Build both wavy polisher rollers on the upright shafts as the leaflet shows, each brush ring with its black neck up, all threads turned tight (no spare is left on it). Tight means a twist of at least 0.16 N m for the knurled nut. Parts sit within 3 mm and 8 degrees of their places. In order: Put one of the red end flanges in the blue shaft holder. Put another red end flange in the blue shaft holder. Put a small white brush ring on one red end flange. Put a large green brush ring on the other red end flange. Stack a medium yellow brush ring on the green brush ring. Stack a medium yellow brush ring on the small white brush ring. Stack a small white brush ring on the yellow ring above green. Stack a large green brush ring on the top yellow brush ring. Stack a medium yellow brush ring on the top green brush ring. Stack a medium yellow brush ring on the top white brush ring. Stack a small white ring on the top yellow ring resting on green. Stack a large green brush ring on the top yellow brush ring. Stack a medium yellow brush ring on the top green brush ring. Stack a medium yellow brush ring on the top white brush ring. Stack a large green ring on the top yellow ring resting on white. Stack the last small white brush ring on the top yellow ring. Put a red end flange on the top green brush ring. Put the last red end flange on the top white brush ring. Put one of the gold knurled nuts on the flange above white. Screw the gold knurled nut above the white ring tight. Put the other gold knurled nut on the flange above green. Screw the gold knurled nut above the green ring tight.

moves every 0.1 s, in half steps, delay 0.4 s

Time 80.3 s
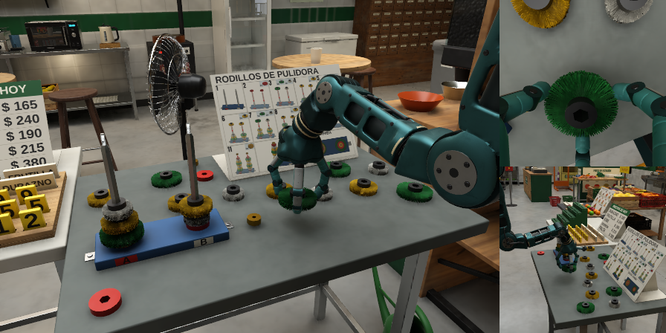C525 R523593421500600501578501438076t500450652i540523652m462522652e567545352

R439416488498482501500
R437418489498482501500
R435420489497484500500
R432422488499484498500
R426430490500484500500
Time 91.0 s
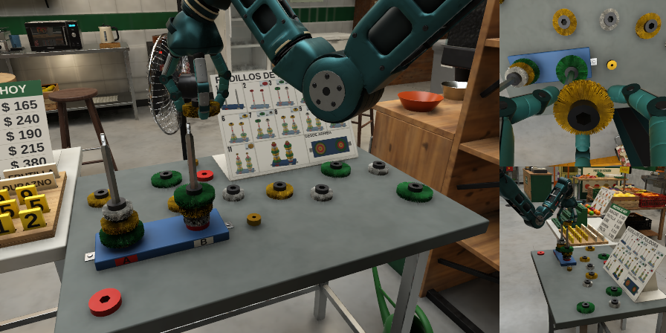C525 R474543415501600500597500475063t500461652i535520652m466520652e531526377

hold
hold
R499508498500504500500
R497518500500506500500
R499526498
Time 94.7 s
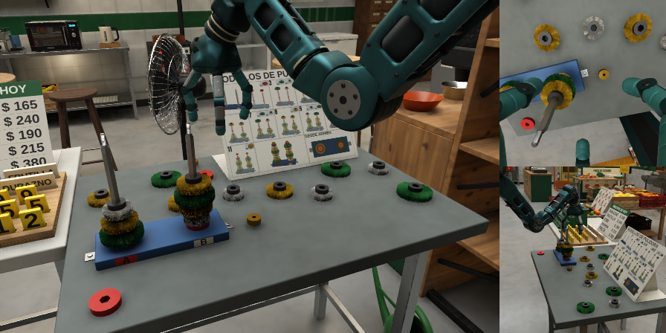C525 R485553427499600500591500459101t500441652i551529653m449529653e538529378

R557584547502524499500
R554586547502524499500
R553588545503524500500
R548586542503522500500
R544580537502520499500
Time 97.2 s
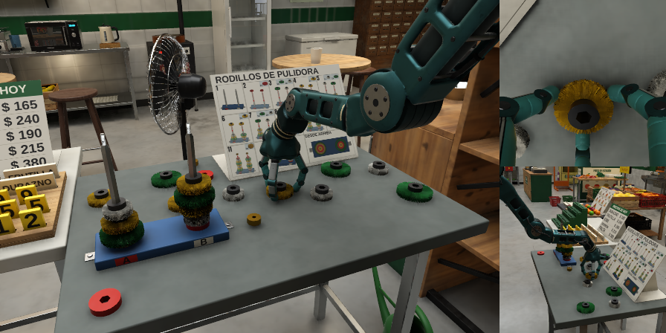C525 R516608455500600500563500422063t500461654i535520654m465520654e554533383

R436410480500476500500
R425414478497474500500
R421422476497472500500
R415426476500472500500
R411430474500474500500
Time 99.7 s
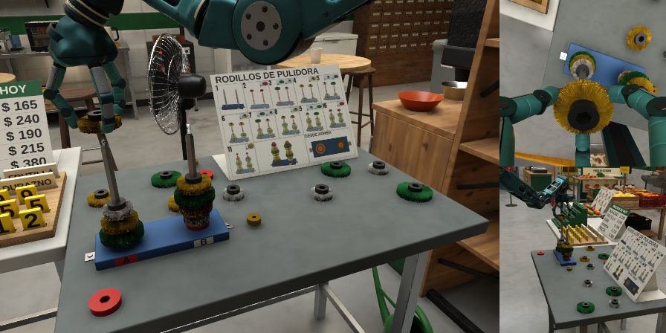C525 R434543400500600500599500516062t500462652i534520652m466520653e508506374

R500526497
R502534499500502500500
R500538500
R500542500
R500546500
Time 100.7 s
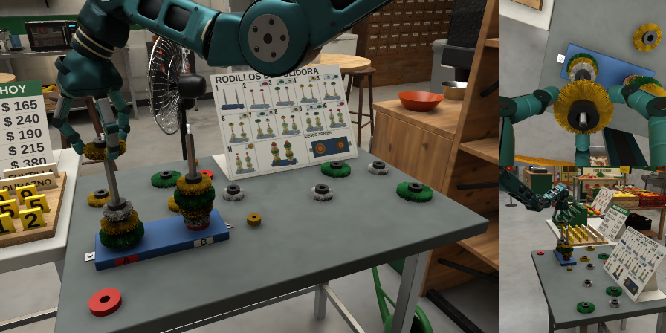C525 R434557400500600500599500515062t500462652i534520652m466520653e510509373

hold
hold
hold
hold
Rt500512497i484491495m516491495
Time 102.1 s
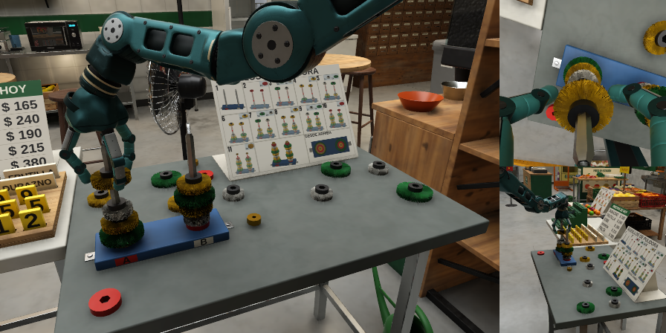C525 R434569400500600500599500515067t500459652i537521653m464521653e511511373

R518408511500510500500
R538416524500520500500
R563442535499526498500
R585472542499528498500
R596502543499528498500
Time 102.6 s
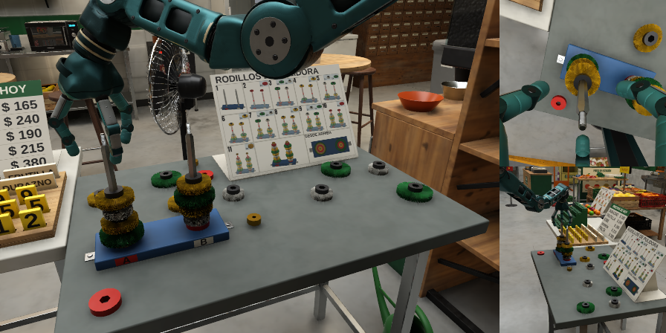C525 R435553400500600500599500514087t500448652i545526653m455526653e510510373

R598522542500528497500
R596538539500528497500
R592546534499526498500
R589550534499526498500
R588552535499526498500
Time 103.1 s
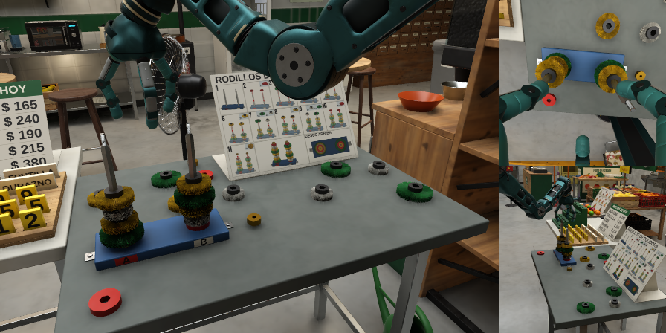C525 R455544410499600500599501490088t500448652i545526653m455526653e519517376

R587554538500526497500
R587556538502526499500
R583556536500528500500
R583556536500528500500
R583556536502528499500
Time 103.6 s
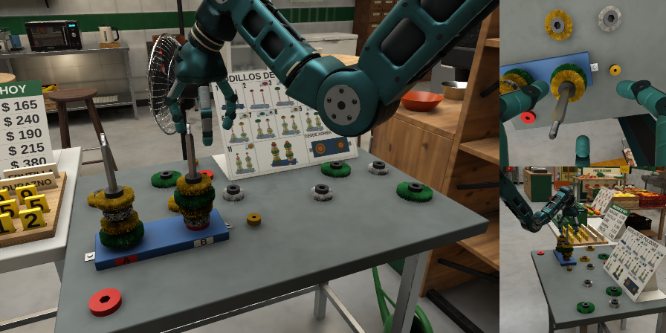C525 R479556420500600500594500466088t500448652i545526653m455526653e536530375

R583558536502528499500
R582558537500528500500
R581558540500528500500
R581560540500530497500
R581558540502530499500
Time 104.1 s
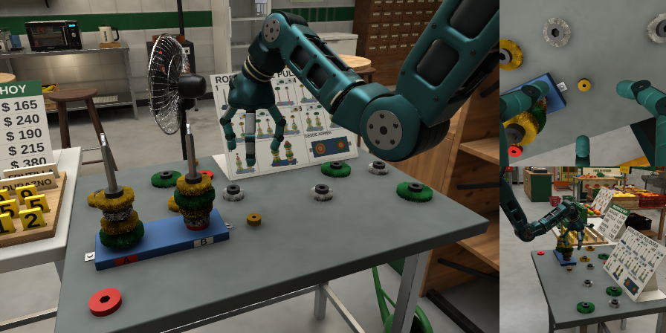C525 R502571430500600500582500443088t500448652i545526653m455526653e551538370

R581558540502528499500
R580556541502528499500
R576554539502526499500
R569548536500524500500
R553536528502518499500
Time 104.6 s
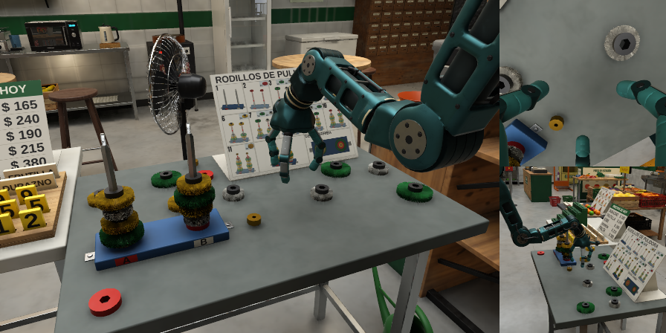C525 R521586439500600500565500424088t500448652i545526653m455526653e560541367

R534524520502510499500
R517512510502504499500
hold
hold
R499500498
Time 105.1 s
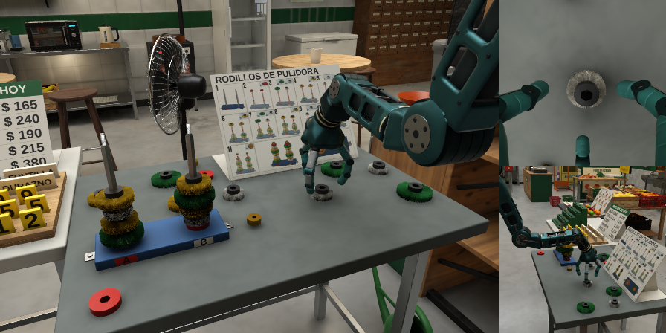C525 R541600449500600500546500411088t500448652i545526653m455526653e565540370

R499504498t500503500i498499500m502499500
R499518498t500509500i493496500m507496500
R499532498t500512500i490494500m510494500
R499534498t500512500i490494500m510494500
R499526498t500512500i489494500m511494500
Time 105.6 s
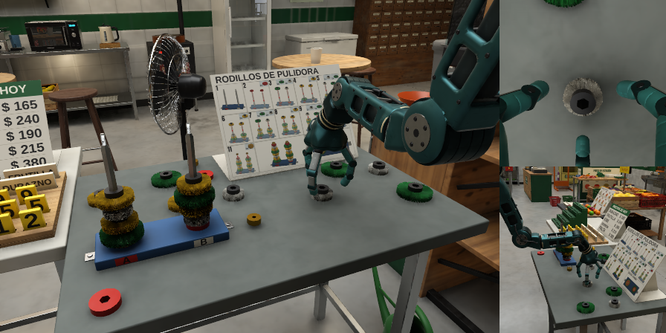C525 R543601450500600500545500411088t500448652i545526653m455526653e565540370

R500516500t500512500i489494500m511494500
Rt500512500i489494500m511494500
R502500499t500508500
R502498499t500505498i492495497m509495497
R502482499t500511494i484491492m516491492
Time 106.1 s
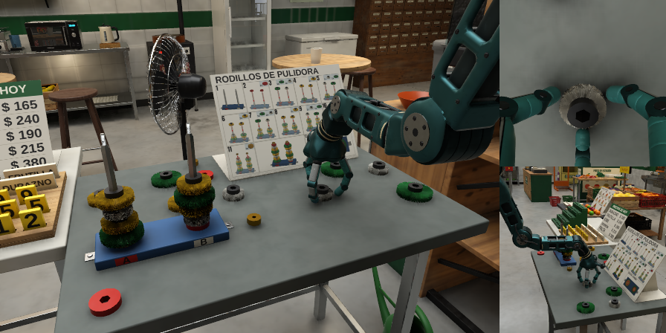C525 R542608450500600500545500411057t500464653i533519653m467519653e565540370

R498460501t500516492i478487489m522487489
R489434495500492500500i479488490m521488490
R479414488500482500500i480488491
R463408480500476500500t500515495
R449410475498472501500
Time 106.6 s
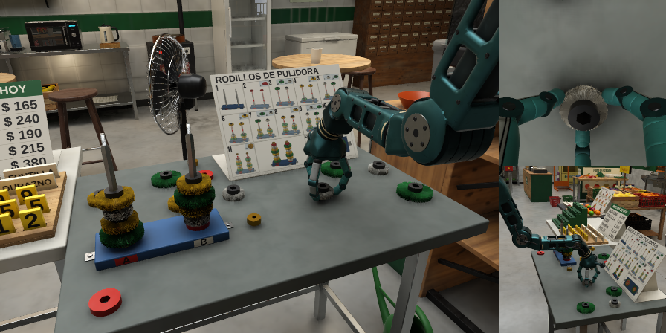C525 R542605450500600500545500411049t500468652i529517653m471517653e565540370

R436416470497468500500
R430422469499468498500
R427426465500468500500
R426428463498468501500
R423432462498468501500
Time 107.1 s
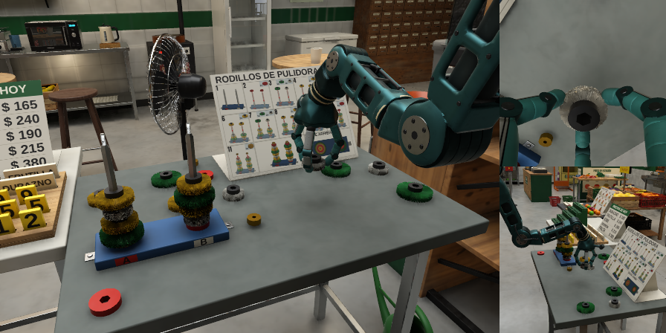C525 R534583445500600501561501421049t500469652i529517652m471517652e564540369

R422434461498470501500
R420436459497470500500
R419436460497470500500
R419438460500470500500
R418442459500470500500
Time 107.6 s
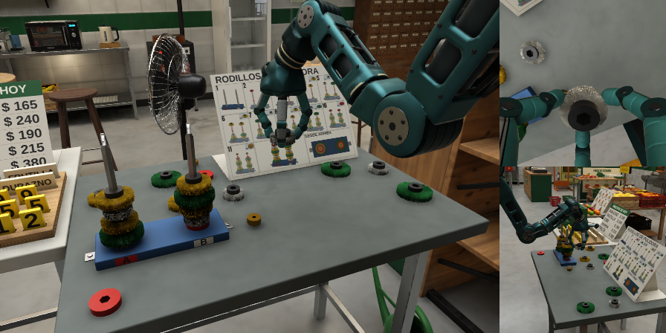C525 R514564435500600501582501443049t500468652i529517652m471517652e556538373

R414448457498470501500
R411458456498468501500
R414474457498470501500
R418488459500472500500
R435498469500478500500
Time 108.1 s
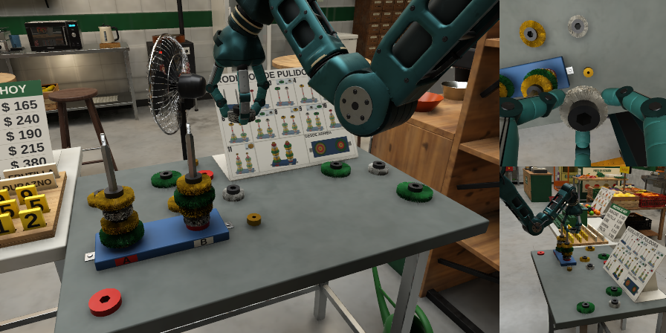C525 R492547424501600501595500468049t500468652i529517652m471517652e543532378

R456502478498486501500
R480502490500494503500
hold
R501500502
hold
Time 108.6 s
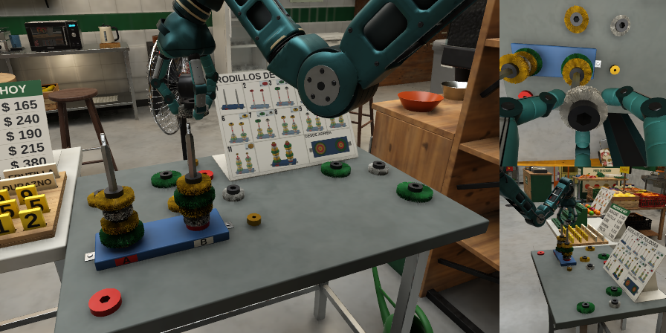C525 R471543414501600500600499491049t500468652i529517652m471517652e529524378

R500502500
R500508500500496500500
R499516498500494500500
R500524500500496500500
R500530500
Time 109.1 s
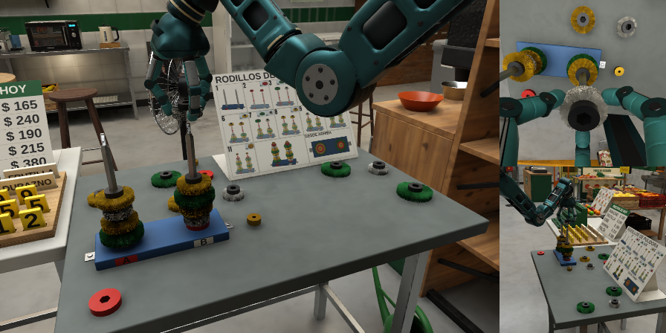C525 R469543413500600500600500493049t500468652i529517652m471517652e528524378

R500532500
R500534500
R500540500
R500546500
R500560500
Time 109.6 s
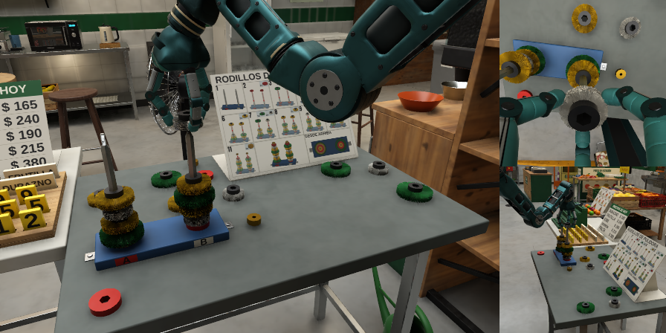C525 R469548413500600500600500496049t500468652i529517652m471517652e530525377

R500568500
R500560500
R500540500
R500520500
hold
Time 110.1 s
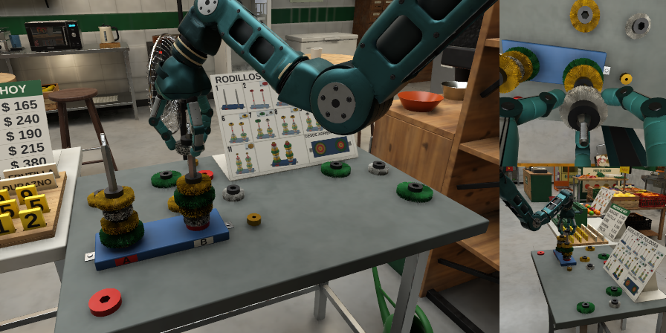C525 R469562413500600500600500496049t500468652i529517652m471517652e533529374

R500500500
hold
Rt500511496i485491494m516491494
R500498500t500504499i495497499m505497499
Rt500499500i501500500m499500500
R501498502t500499500
Rt500498500i501501500m499501500
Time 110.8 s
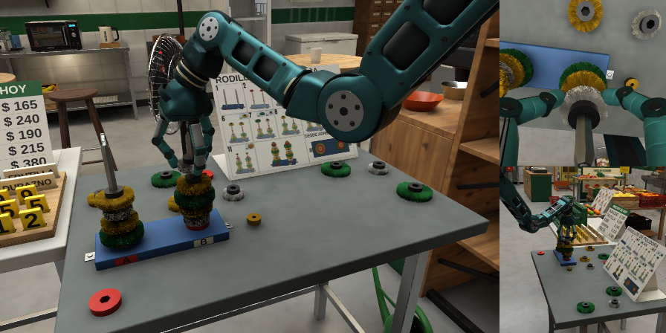C525 R469570413500600500600500496049t500468652i529517652m471517652e536531372

Rt500498500i502501500m499501500
R500496500t500494500i505503500m496503500
R500480500t500489500i509505500m490506499
R500458500t500484500i513507500m487508500
R500432500t500482500i515509500m485509500
R499414498t500481500i516510500m484509500
R491406494499508498500t500484500i514508500m486508500
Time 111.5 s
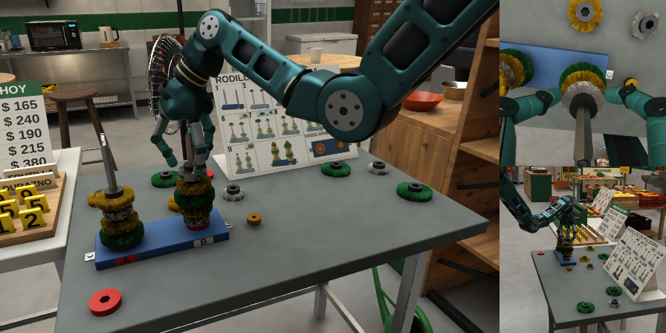C525 R469569413500600500600500496059t500463652i533519653m467519653e536531372

R485412489499516498500
R482434486500516500500
R485458486500512500500
R491478492
hold
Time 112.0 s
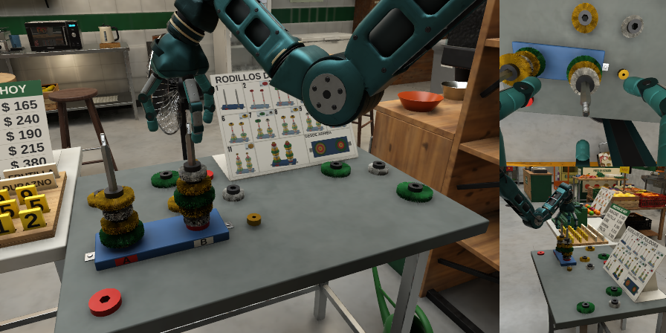C525 R468548412500600500600500492109t500436652i554531653m446531653e531526375

hold
hold
hold
hold
B507500500
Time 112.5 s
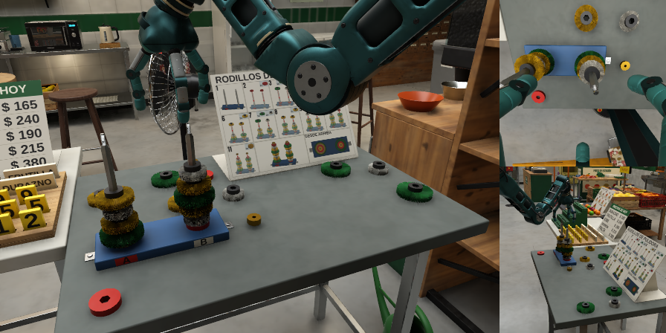C525 R466540410500600500599500485115t500434652i557533653m443533653e525523376

B519500500
B533500500
B544500500
B553500501
B560500501
B563500501
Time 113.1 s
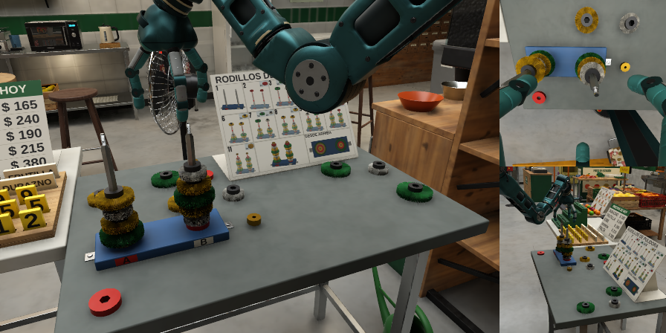C525 R465540411499600500599501485115t500434652i557533653m443533653e523523379

B563500501
B560500501
B553500501
B543500500
B532500500
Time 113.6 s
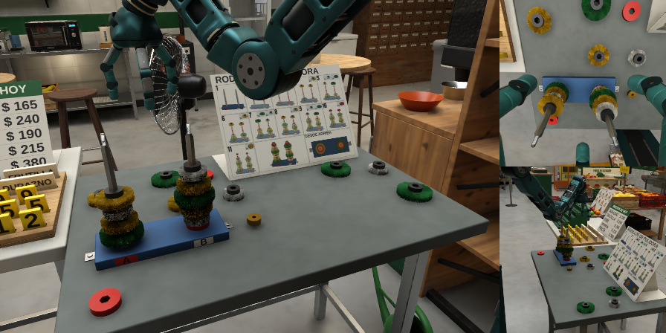C525 R446540431500600500599500485115t500434652i557533653m443533653e504523400

B519500500
hold
hold
hold
hold
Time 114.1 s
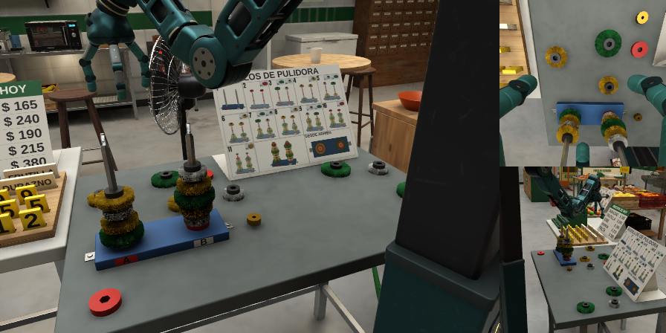C525 R425541453500600500599500485115t500434652i557533653m443533653e486523419

hold
hold
hold
hold
hold
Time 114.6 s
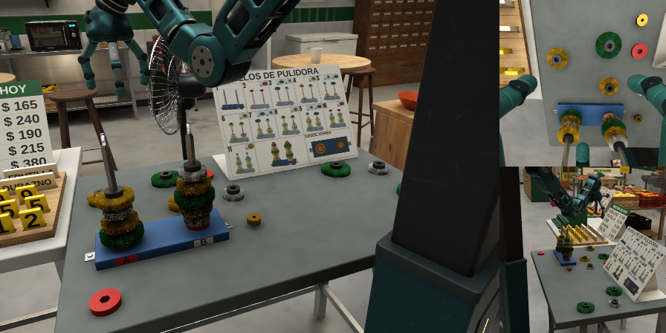C525 R425540453500600500599501485115t500434652i557533653m443533653e485523420

R505516504500502500500
R509540513500506500500
R515566524500512500500
R520584527500516500500
R524594530500518500500
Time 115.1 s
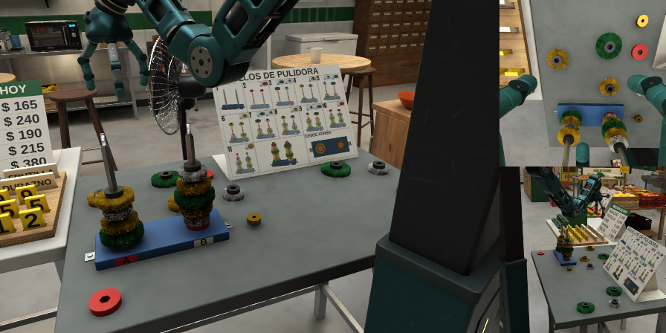C525 R425540454500600500599500485115t500434652i557533653m443533653e485523420

R525596531500518500500
R525598531500518500500
R525600534501516502500
R525602534501516502500
R525600531503516500500
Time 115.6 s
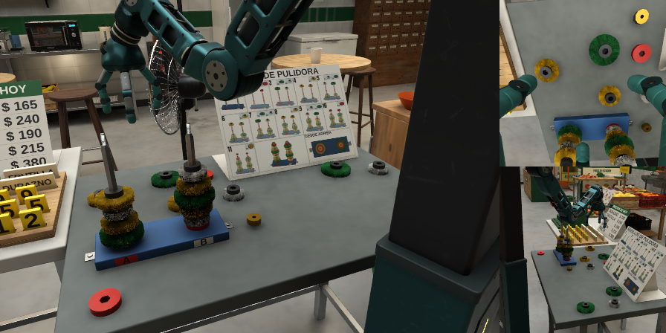C525 R429558459500600500597500474115t500434652i557533653m443533653e492529417

R524594530503516500500
R521586529501516502500
R516566523501512502500
R511542515503508500500
R505520506
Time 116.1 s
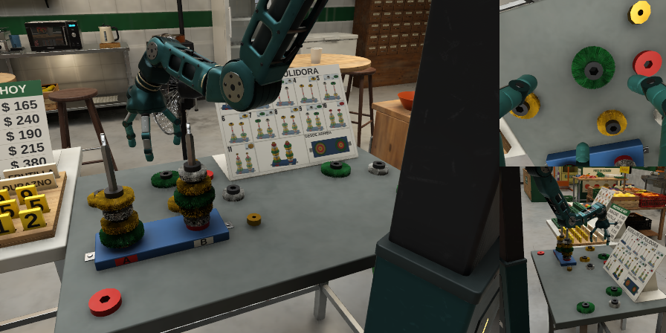C525 R436585468500600499591499460115t500434652i557533653m443533653e500533416

R501506502500500500500
hold
hold
R498518501500502500500t500507500i498499500m502499500
R498534501500506500500t500513500i494496500m507496500
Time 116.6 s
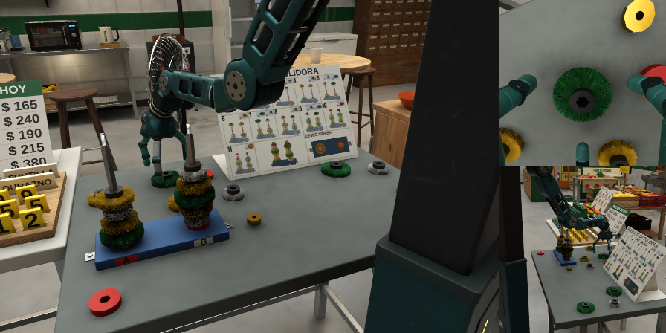C525 R440601473500600500587500451115t500434652i557533653m443533653e501533418

R497536500t500515500i490494500m510494500
R499528498500504500500t500508500i490494500m510494500
Rt500503500i490494500m510494500
R500504500t500501500i490494500m510494500
Rt500503500i490494500m510494500
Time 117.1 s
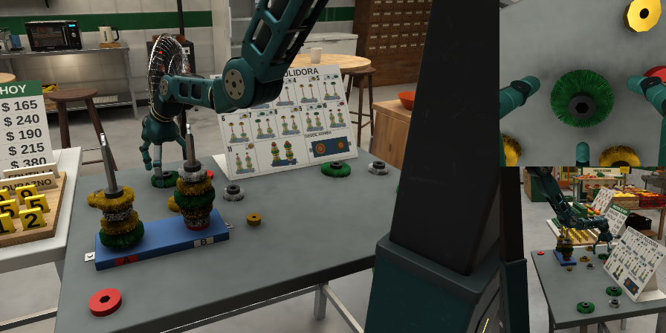C525 R440604473500600500586500450108t500440652i555532653m445532653e500532418

R500496500t500507500i490494500m510494500
R500480500t500503500i499500499m501500499
R500462500500498500500t500506499i492495498m508495498
R499438491500490500500t500513498i483490495m517490495
R499418481500482500500t500518497i477487494m523487494
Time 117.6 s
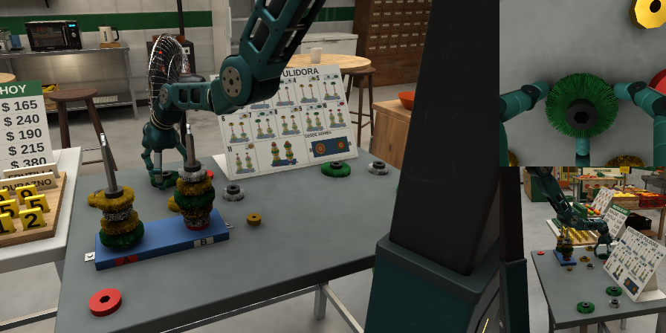C525 R439608473500600500585500448080t500449652i541524653m459524653e499531419

R497408465500474500500
R497410448500468500500
R494416438499464498500
R492420431499464498500
R491422427499466498500
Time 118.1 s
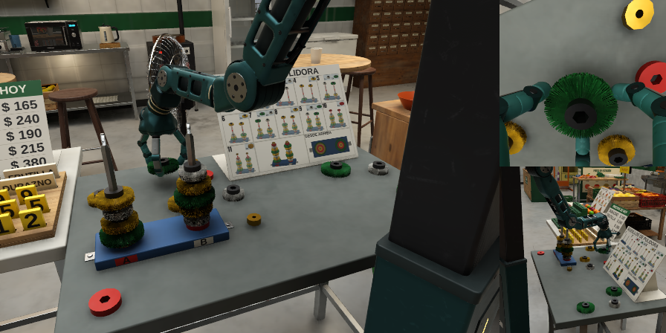C525 R439595472500600500589500454077t500451652i539523652m461523652e501534416

R492426424497466500500
R492428421497466500500
R492428421499466498500
R491428420499466498500
R489430421499466498500
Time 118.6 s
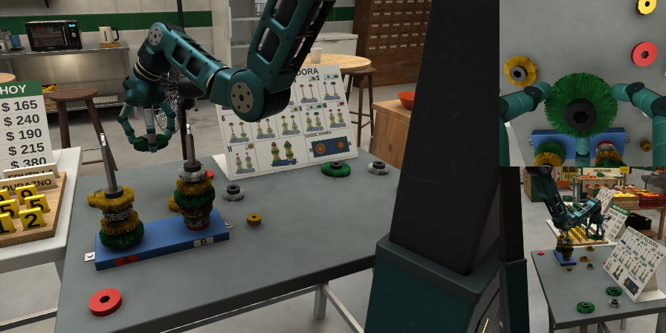C525 R438573455500600501599501483076t500451652i539523652m461523652e503536411

R490434425497468500500
R492440431497470500500
R494452448499476498500
R497468465499484498500
R497484482
